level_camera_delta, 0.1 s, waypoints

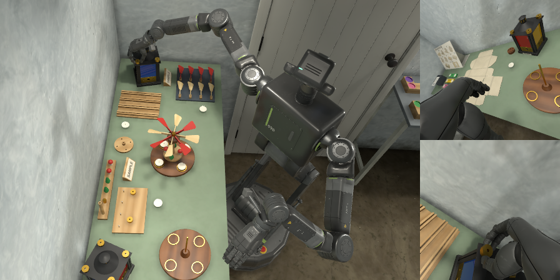R -229 1344 1413, 0 100 1, -100 0 3, 16, tips 14 32 123, 24 64 125, 6 62 124, -10 40 58, -21 40 52. L 222 1234 433, 0 100 0, 74 0 67, 96, tips 15 12 123, 21 -106 124, 4 -106 125, -13 -107 122, -28 -104 102. Base. Camera 1521, 8 81 57, 99 -10 0

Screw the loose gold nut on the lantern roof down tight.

R499499500500519500485t503519493i498490497m500491496r500501499l500501499 L500500499500500500500 B500500500
